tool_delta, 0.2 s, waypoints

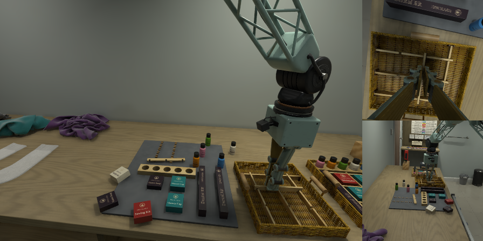R 296 396 449, 0 100 0, 4 0 100, 4. Base. Camera 442, 1 39 92, 100 -2 0

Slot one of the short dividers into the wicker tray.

R499500506500500500496 B500500500
